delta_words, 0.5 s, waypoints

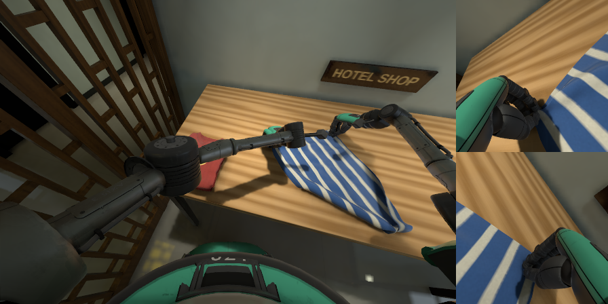R 478 506 480, -2 100 3, -28 -3 96, 0, tips 14 42 125, 22 52 126, 4 50 126, -13 48 122, -28 50 109. L 198 507 410, 0 100 5, 7 5 -100, 0, tips 17 -47 121, 23 -58 126, 4 -53 124, -13 -51 122, -28 -53 109. Base. Head 0 48. Camera 1322, 0 80 60, 100 0 0

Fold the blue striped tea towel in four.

R left 3 up 10 near 1 tipnear 1 cw 1 tipright 1 open 18t501486500i500514500m500516500r501515500l500517500 L right 1 down 1 tipaway 0t502480490i497520492m500506497r500501500l500501500 B500500500
